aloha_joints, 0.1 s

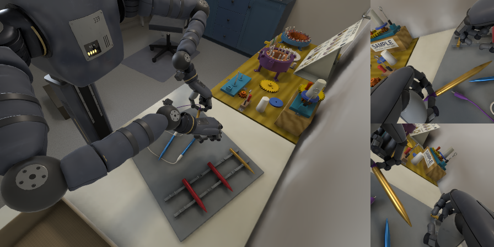R joints 69 32 -93 105 22 -42 49, 557 12 71, 33 12 -94, 63 71 31, 7, tips 17 31 106, 18 63 107, 6 44 74, -10 40 66, -21 39 60. L joints 73 52 -104 129 21 -70 113, 461 140 51, 9 -26 -96, -97 -23 -3, 0, tips 17 -37 104, 19 -54 107, 6 -45 62, -10 -43 56, -22 -42 50. Torso joints 681. Base. Camera 607 -390 603, -24 60 -76, 89 44 7
[1.280, 0.915, -1.822, 2.257, 0.360, -1.215, 1.976, 0.00, 0.017, -0.037, 0.104, 0.019, -0.054, 0.107, 0.006, -0.045, 0.062, -0.010, -0.043, 0.056, -0.022, -0.042, 0.050, 1.201, 0.565, -1.617, 1.835, 0.385, -0.727, 0.861, 0.08, 0.017, 0.031, 0.106, 0.018, 0.063, 0.107, 0.006, 0.044, 0.074, -0.010, 0.040, 0.066, -0.021, 0.039, 0.060, 0.681, 0.000, 0.000, 0.000]

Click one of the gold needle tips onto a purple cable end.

[1.338, 0.856, -1.821, 2.185, 0.372, -1.224, 1.845, 0.00, 0.021, -0.057, 0.091, 0.023, -0.035, 0.092, 0.006, -0.045, 0.062, -0.010, -0.043, 0.056, -0.022, -0.042, 0.050, 1.343, 0.524, -1.747, 1.612, 0.660, -0.482, 0.626, 0.08, 0.017, 0.032, 0.106, 0.018, 0.063, 0.107, 0.006, 0.044, 0.074, -0.010, 0.040, 0.065, -0.021, 0.039, 0.060, 0.681, 0.000, 0.000, 0.000]
